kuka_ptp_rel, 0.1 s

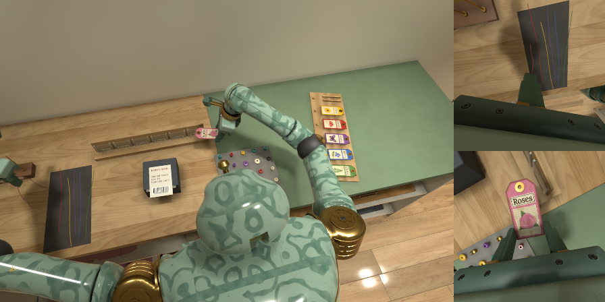R joints 83 20 -54 89 114 -123 29, 583 -61 105, 9 29 -95, 95 -31 -1, 49. L joints 135 68 -115 61 -123 124 -78, 513 581 182, -2 -5 -100, -44 -90 5, 0. Torso joints 205. Base. Camera 20 85 964, 48 -15 -86, -27 -96 2

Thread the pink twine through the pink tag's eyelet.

R: PTP_REL {A1 -0.06, A2 0.01, A3 -0.01, A4 0.06, A5 -0.05, A6 0.02, A7 0.01}
R: GRIP(40.0)
L: PTP_REL {A1 1.48, A2 -0.51, A3 -1.17, A4 3.53, A5 2.10, A6 -0.48, A7 4.64}
